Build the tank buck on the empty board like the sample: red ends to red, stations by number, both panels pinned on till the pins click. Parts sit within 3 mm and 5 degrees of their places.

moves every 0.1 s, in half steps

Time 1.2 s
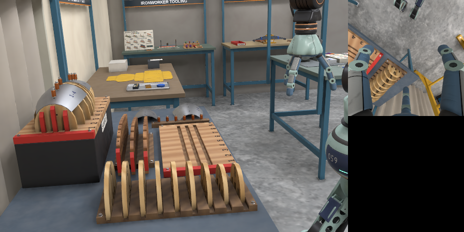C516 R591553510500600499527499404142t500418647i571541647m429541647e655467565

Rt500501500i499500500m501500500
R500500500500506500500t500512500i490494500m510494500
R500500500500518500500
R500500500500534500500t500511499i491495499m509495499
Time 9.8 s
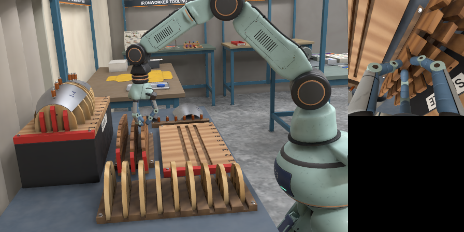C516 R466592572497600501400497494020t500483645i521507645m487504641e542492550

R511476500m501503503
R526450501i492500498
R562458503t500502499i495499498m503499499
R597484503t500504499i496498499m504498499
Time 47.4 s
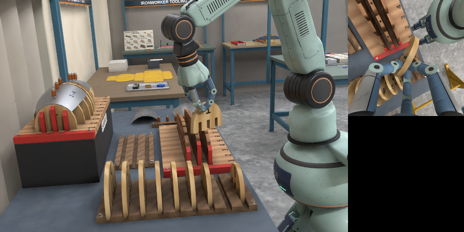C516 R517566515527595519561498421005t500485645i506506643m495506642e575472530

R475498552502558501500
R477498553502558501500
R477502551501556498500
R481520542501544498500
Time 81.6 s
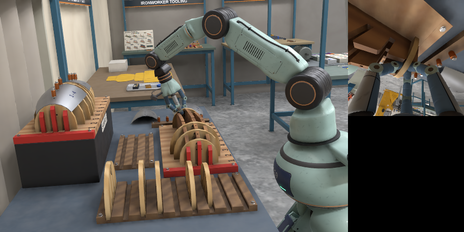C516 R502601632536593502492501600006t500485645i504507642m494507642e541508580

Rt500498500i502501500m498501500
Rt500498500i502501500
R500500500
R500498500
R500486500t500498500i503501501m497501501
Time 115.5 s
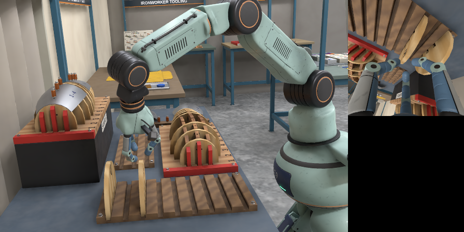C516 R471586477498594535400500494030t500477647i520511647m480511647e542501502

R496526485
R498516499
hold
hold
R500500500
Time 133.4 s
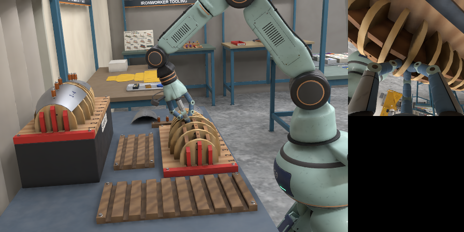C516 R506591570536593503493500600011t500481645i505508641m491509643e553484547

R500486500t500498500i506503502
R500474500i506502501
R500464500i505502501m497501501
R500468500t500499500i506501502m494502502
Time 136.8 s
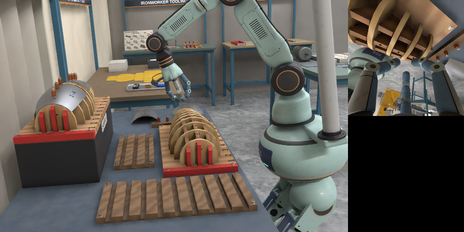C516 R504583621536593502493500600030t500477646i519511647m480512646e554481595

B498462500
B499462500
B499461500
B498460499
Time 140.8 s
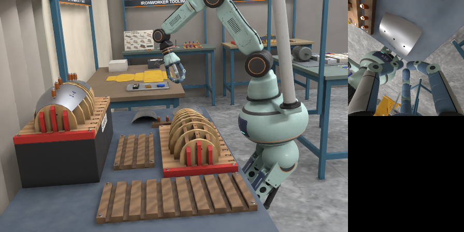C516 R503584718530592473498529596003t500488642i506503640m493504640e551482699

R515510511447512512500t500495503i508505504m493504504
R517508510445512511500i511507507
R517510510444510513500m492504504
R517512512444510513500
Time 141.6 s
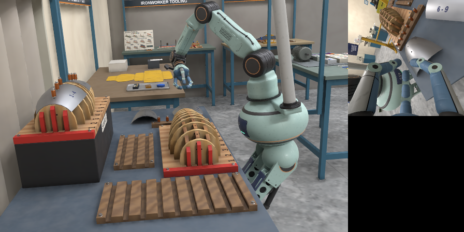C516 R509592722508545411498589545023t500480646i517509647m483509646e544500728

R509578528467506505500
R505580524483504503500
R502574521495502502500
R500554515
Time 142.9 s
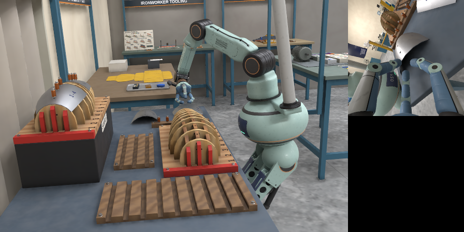C516 R510612725505534406497594534023t500480646i517509647m483509646e537522742

R504514456501498498500
R503512458
R504508462
R502504470
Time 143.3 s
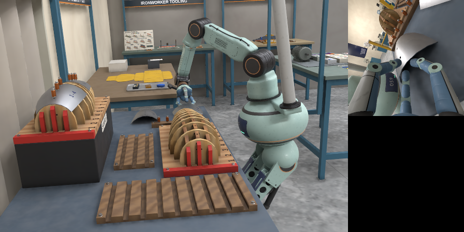C516 R511615716507534406498594534023t500480646i517509647m483509646e535520739

R501500478
hold
hold
R500500500
Rt500505500i495497500m504498500
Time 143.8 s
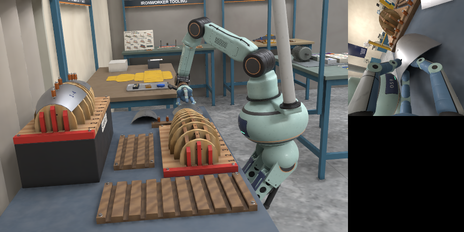C516 R511615714507534406497594534023t500480646i517509647m483509646e535519737

hold
R500498500m504498500
Rt500505500i495497499m504498500
Rt500505500i495497499m504498500
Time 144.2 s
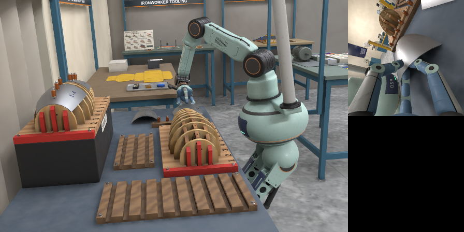C516 R511614714507534406497594534012t500487647i511507647m487507647e535519737

Ri495497500m504498500
Rt500499500i495497500m505497500
Rt500499500i495497500
Ri495496499m505497500
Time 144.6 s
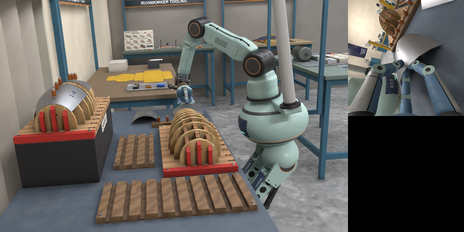C516 R511614714507534406498594534005t500487647i507505648m492505647e535519737

Rm505497500
Rt500506497i493495495m507496496
Rt500516491i481488485m518489486
Rt500524485i471483474m528484475
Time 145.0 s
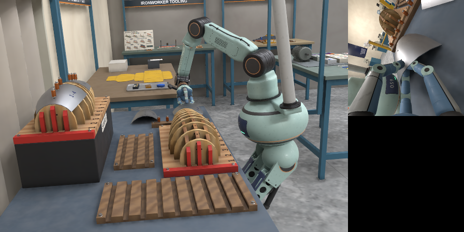C516 R511614714507534406498594534000t500489646i505503646m494503646e535519737

Rt500525483i469482471m530483472
Rt500524484i470483472m529484473
Rt500523485
hold
R500498500m528484474
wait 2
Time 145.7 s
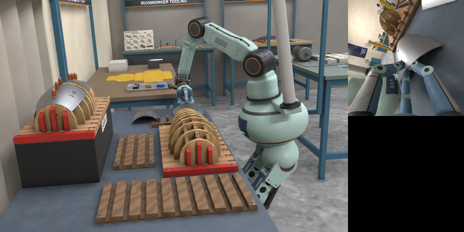C516 R511614714507534406498594534000t500490645i504503646m495503646e535519737

hold
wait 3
R500488500497500501500
R500470500494500499500
R500440500487500499500
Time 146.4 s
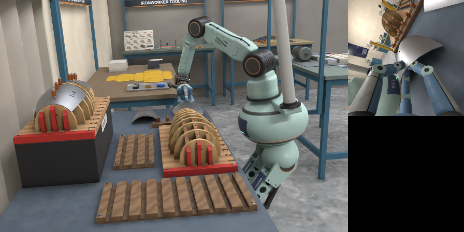C516 R511611714507532405498595531000t500490645i504502646m495502645e535517737

R499416497480500500500
R495398481476500500500
R491390457475500498500i471484473
R485404426481500498500
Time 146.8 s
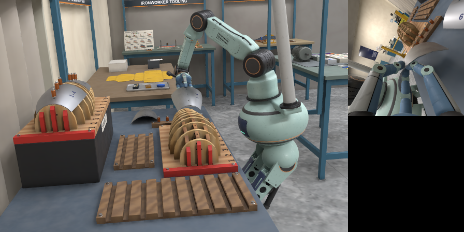C516 R511590710507516402498599516000t500490645i504502645m495502645e538508732

R481420400486498498500
R479432388489498500500
R479438384491500500500
R484450382494500499500
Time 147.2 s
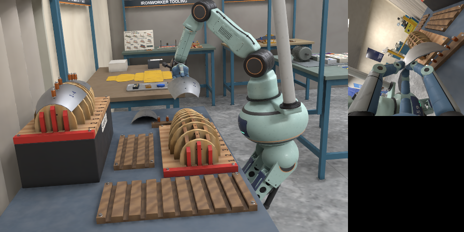C516 R506573686508509401499600509000t500490645i504502645m495502645e539496716

R491462378494500499500
R496476371
R501488369
R505496369
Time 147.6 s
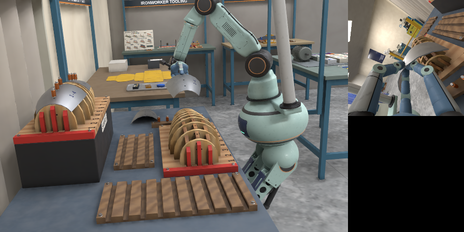C516 R506567658508506401499600506000t500490645i504502645m495502645e541489701

R506500367
R507502370
R507504370
R507504370
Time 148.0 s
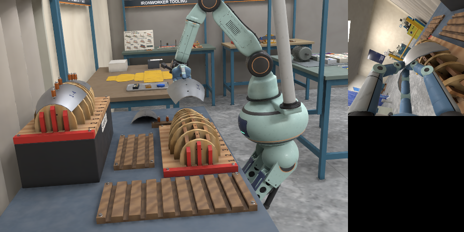C516 R508567628508506400499600506000t500490645i504502645m495502645e543486686

R507502370
R506504367
R506510373502500501500
R506518382504500500500
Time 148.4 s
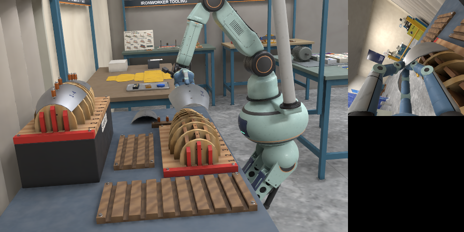C516 R509568600509506401499600506000t500490645i504502645m495502645e543487673

R505526395508502501500
R504532401511502500500
R502530416509502500500
R503524438506502501500
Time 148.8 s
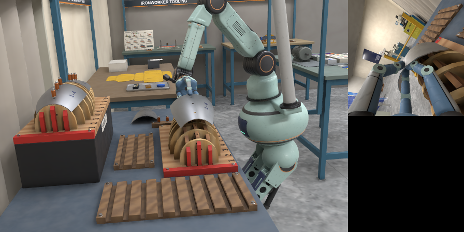C516 R511573579508512401499599512000t500490645i504502645m495502645e542490662

R501516463504500502500
R501510483
hold
hold
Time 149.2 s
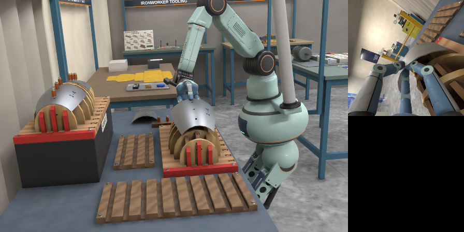C516 R511576574508514401498599514000t500490645i504502645m495502645e542491659

R500500500
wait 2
R500510496
R500522491501500503500
R499534487503500503500
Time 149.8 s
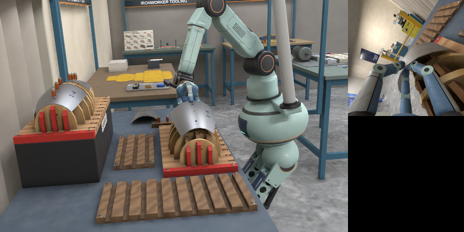C516 R511578573508514401497599514000t500490645i504502645m495502645e541493658

R501540487505500502500
R501532492518500504500
R501520498530500502500
R501508503530500502500
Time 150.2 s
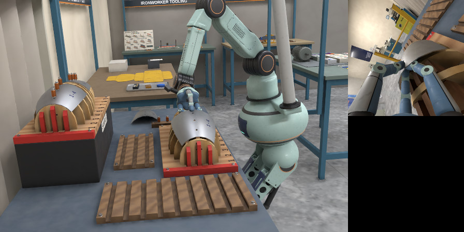C516 R511585571508527404496596527000t500490645i504502645m495502645e541493656

R499502502525500502500t500518489i477487481m522488482
R499500502522502501500t500506497i491495495m508495495
R501500503522504499500t500499500i501500500m499500500
R504502502527504499500t500497500i503501500m498501500
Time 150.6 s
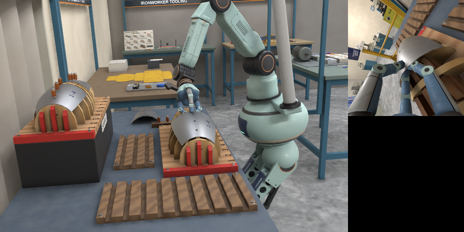C516 R511586571506543410496590543000t500489645i505503646m493503646e547488658

R503504499530502500500t500495500i504501499m496501499
R501508498532500501500t500489500i512507500m490506500
R500510500532500501500t500488500i514510501m489509501
R499508506539500502500t500489500i515512502m487511502
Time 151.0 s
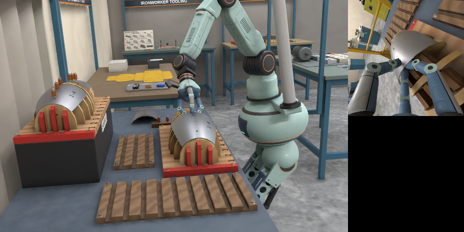C516 R512587572505563422495578563014t500478646i511503643m489503643e553484658

R500502511542500503500t500498501i513511503m489511503
R498496510536500503500t500504501i505504502m495505502
R499496508525502502500t500506501i499499501m500500501
R498498505515500500500i496498500m503498500
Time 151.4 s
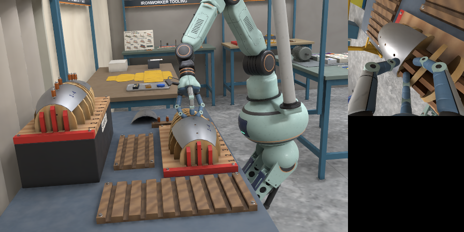C516 R511588574503580441494559580033t500477647i522513647m479513647e557481658

R499500502
Ri498499500m502498500
Ri499499500
hold
hold
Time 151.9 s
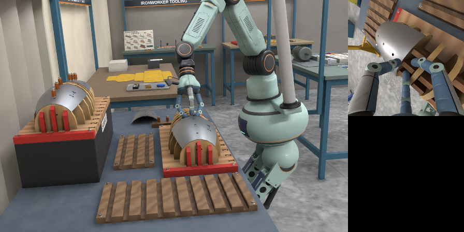C516 R511588574504582443494558582026t500479647i518511647m482510647e557481657

R500492509
R499480522t500502499i499499499m502499499
R495460541t500501500i499499500m501500500
R489448559497502501500
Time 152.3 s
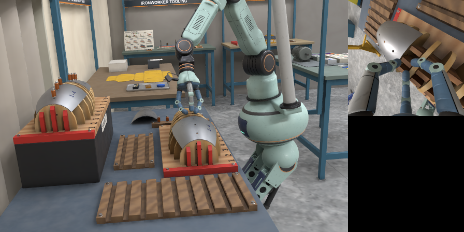C516 R511583579504582442494558582024t500480646i518510646m483510646e560479661

R475466585491500500500
R460492611486500498500
R452506619484500497500
R452510619486500498500
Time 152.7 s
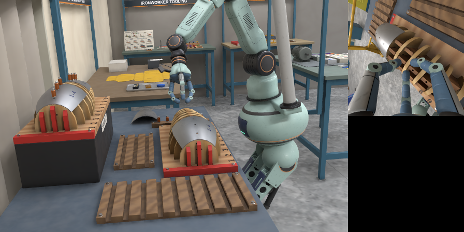C516 R503579602504576435495565576024t500480647i517510647m483510647e561476672

R453510617486500498500
R452510619483500499500
R452510619485500500500
R453510617486500498500
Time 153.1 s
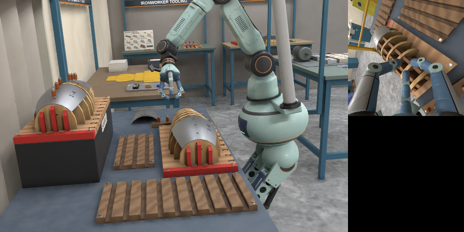C516 R492581628504567426495574567024t500480647i517510647m483510647e553480680

R452512619486500498500
R453512617485500500500
R452510619483500499500
R453510617484500497500
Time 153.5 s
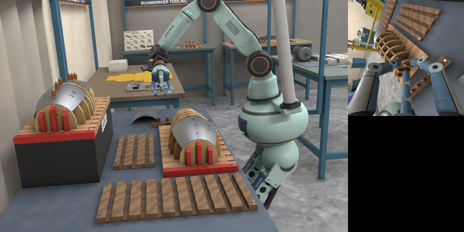C516 R481583654505557418496582557024t500480647i517510647m483510647e541488692

R451512621486500498500
R449512620485500500500
R451510616483500499500
R451512621483502499500
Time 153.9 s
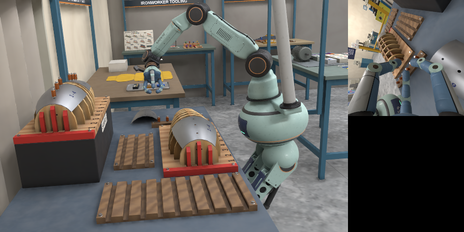C516 R470585680506547412497588547024t500480647i517510647m483510647e530503707

R453514617485502500500
R454520613485500500500
R459538602486500498500
R467558586489502500500
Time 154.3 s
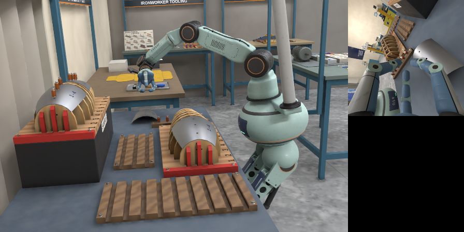C516 R460589705506537407498593537024t500480647i517510647m483510647e522526724

R476574564493502501500
R487582545
R493584530
R496578520
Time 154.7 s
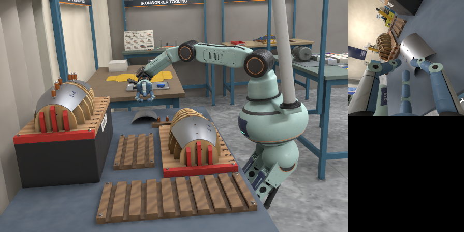C516 R457606717506534406497594534024t500480647i517510647m483510647e520550732

R497562512
R499540508
R498518504
R500506500
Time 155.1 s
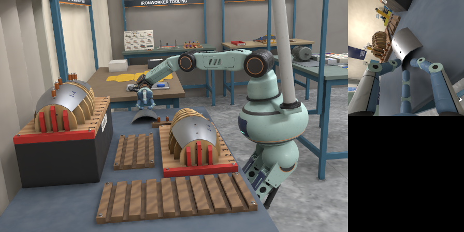C516 R457616719506534406497594534024t500480647i517510647m483510647e520561733

R500500500500500500500
hold
hold
hold
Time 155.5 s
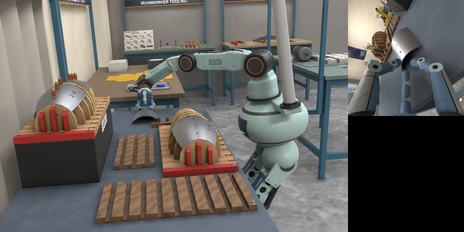C516 R457616719506534406498594534024t500480647i517510647m483510647e520561733

R499502488
R498506475
R498508464501498498500
R500508461
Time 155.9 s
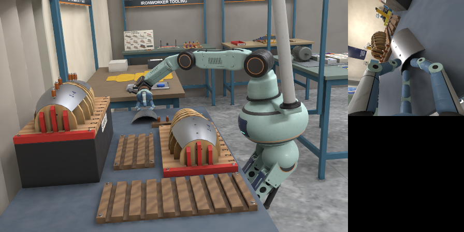C516 R456617713507534406498594534024t500480647i517510647m483510647e518558731

R502502466503500499500
R502500475
R501500487
hold
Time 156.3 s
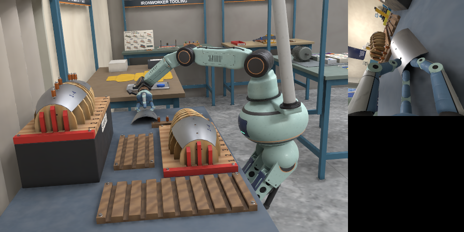C516 R457617708506535406498594535024t500480647i517510647m483510647e517552728

hold
Rt500506500i496497500m504497500
R500498500
Rt500506500i495497500m504497500
Rt500506500i495497500m505497500
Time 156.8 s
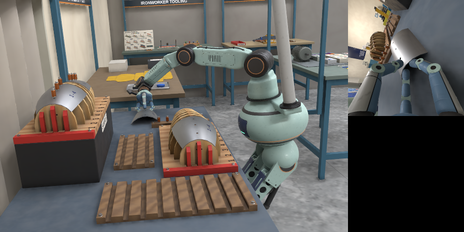C516 R457617708506535407498594535015t500486647i514508647m486508647e517552728

Rt500506500i495497500m505497500
Rt500506500i495497500m505497500
Rt500500499i494496499m505497499
Ri494495499m505496499
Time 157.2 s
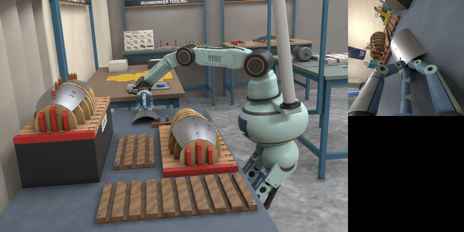C516 R457617709506535407498594535007t500489648i509507648m491506647e517552728

Ri494495499m505496499
Rt500507498i494495496m506496497
Rt500517492i483489486m517490487
Rt500525485i473484475m527485476
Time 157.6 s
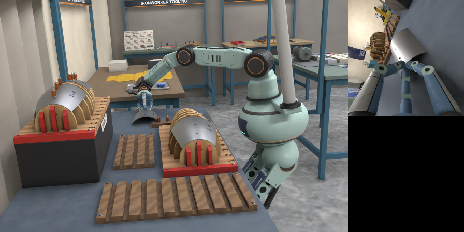C516 R457617709506535407498594535000t500491647i505504646m494503646e517552728

Rt500526483i471483473m529483473
R500498500
hold
hold
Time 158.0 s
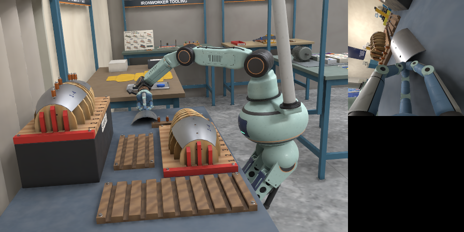C516 R457617709506535407498594535000t500494645i505503645m494502645e517552728

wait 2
Rt500521486i473484476m528485476
Rt500511492i484491486m517491486
R500498500t500495499i502502498m499502498
Rt500485501i513508501m488509501
Ri513508502m488509502
hold
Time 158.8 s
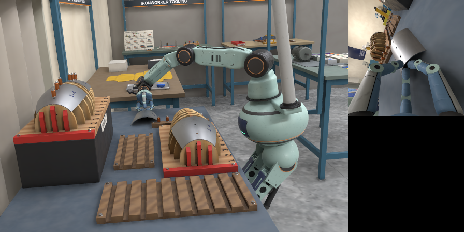C516 R457617709506535407498594535016t500482645i513508645m487508645e517552728

Ri505503501m495503501
hold
hold
Rt500501500m500499500
Rt500501501i499499500
Rm501499500
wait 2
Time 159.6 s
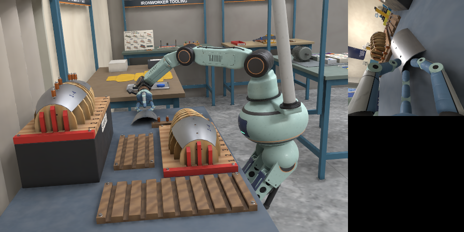C516 R457617709506535407498594535024t500480647i517510646m483510646e517552728

R501502498
R500506491500498500500
R499510482
R502506477
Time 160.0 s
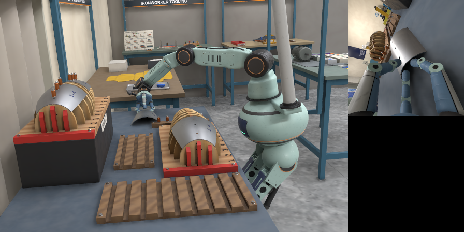C516 R457618706507535407498594535024t500480647i517510646m483510646e517552727

R502502477
R501500487
hold
hold
Rt500506500i496498500m504498500
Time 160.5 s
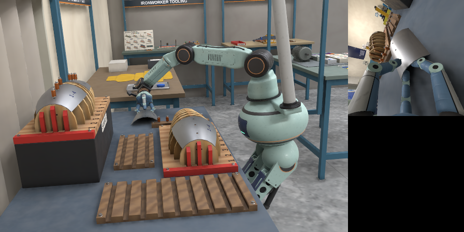C516 R457618704507535407498594535024t500480647i517510646m483510646e516550726

hold
R500498500t500506500i496497500m504498500
Rt500506500i496497500m504497500
Rt500506499i496497500m504497500
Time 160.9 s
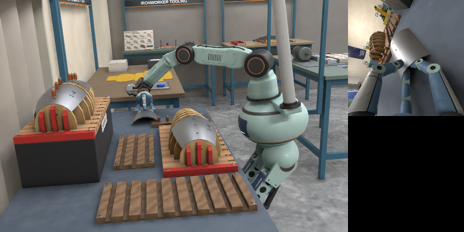C516 R457618704507535407498594535014t500486647i513508647m487508647e516550726

Rt500501499i496497500m504497500
Ri495497500m505497500
Ri495496499m505497499
Ri495496499m505496499
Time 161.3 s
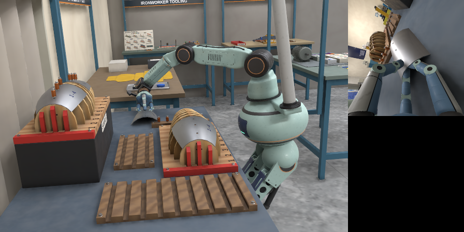C516 R457618704507535407498594535007t500486647i509506647m491506647e516550726

Ri495496499m505496499
Rt500508496i491494494m509494494
Rt500518490i480488484m520488484
Rt500526484i471483473m529483473
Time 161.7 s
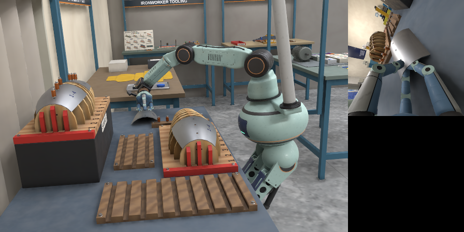C516 R457618704507535407498594535000t500488646i505503645m495503645e516550726

Rt500525484i471484474
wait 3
R500498500
hold
hold
